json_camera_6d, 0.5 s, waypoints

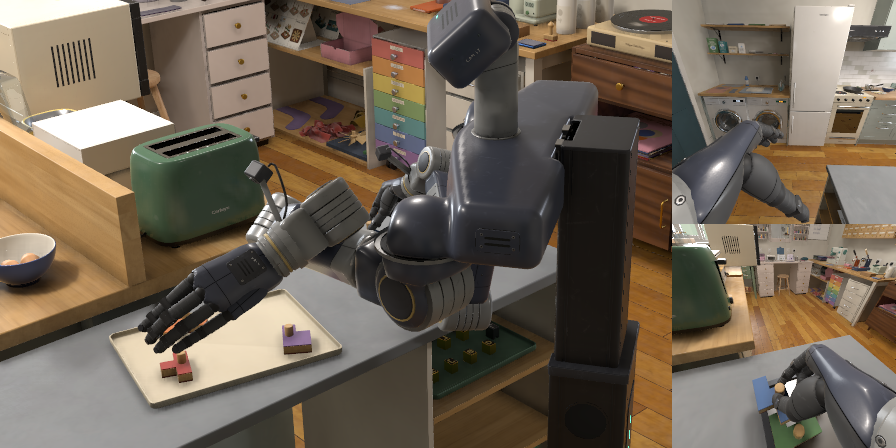R 75 -1 2326, -51 80 32, -5 -40 91, 4, tips 15 33 124, 17 59 126, 7 45 63, -10 42 56, -22 42 51. L -196 118 1412, -60 61 51, 54 -16 83, 96, tips 15 12 123, 21 -106 124, 4 -106 125, -13 -107 122, -28 -104 102. Base. Camera 1038, -5 -91 -41
{"right": {"position": [0.075, -0.001, 2.326], "rotation": [-0.860, -0.446, -0.249, -0.054, -0.404, 0.913], "gripper": 0.004, "thumb": [0.015, 0.033, 0.124], "index": [0.017, 0.059, 0.126], "middle": [0.007, 0.045, 0.063], "ring": [-0.010, 0.042, 0.056], "little": [-0.022, 0.042, 0.051]}, "left": {"position": [-0.196, 0.118, 1.412], "rotation": [-0.587, -0.775, 0.235, 0.540, -0.158, 0.827], "gripper": 0.096, "thumb": [0.015, 0.012, 0.123], "index": [0.021, -0.106, 0.124], "middle": [0.004, -0.106, 0.125], "ring": [-0.013, -0.107, 0.122], "little": [-0.028, -0.104, 0.102]}, "base": [0.000, 0.000, 0.000]}

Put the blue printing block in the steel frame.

{"right": {"position": [0.085, 0.011, 2.342], "rotation": [-0.861, -0.442, -0.252, -0.057, -0.408, 0.911], "gripper": 0.000, "thumb": [0.018, 0.043, 0.121], "index": [0.018, 0.049, 0.123], "middle": [0.007, 0.045, 0.063], "ring": [-0.010, 0.043, 0.056], "little": [-0.021, 0.041, 0.051]}, "left": {"position": [-0.196, 0.118, 1.412], "rotation": [-0.588, -0.774, 0.234, 0.539, -0.159, 0.827], "gripper": 0.096, "thumb": [0.015, 0.012, 0.123], "index": [0.021, -0.106, 0.124], "middle": [0.004, -0.106, 0.125], "ring": [-0.013, -0.107, 0.122], "little": [-0.028, -0.104, 0.102]}, "base": [0.000, 0.000, 0.000]}
